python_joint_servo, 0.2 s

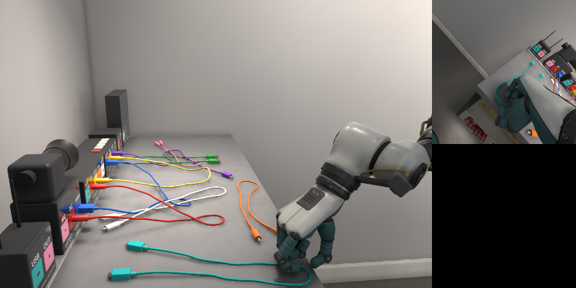R joints -24 12 119 -4 -59 25, 317 -298 779, 0 0 -100, 96 -26 0, 11, tips 18 28 106, 17 66 108, 6 43 74, -10 40 66, -22 39 58. Torso joints 384. Base. Camera 733 13 1132, -58 -77 -26, -80 60 0
arm.servo_j([-0.423, 0.202, 2.083, -0.072, -1.031, 0.430])
arm.gripper.move(0.011)
arm.move_thumb(0.018, 0.028, 0.106)
arm.move_index(0.017, 0.066, 0.108)
arm.move_middle(0.006, 0.043, 0.074)
arm.move_ring(-0.010, 0.040, 0.066)
arm.move_little(-0.022, 0.039, 0.058)
torso.move(0.384)
base.move(0.000, 0.000, 0.000)

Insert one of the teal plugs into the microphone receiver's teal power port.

arm.servo_j([-0.424, 0.215, 2.125, -0.063, -1.073, 0.435])
arm.move_index(0.018, 0.066, 0.108)
arm.move_middle(0.006, 0.044, 0.074)
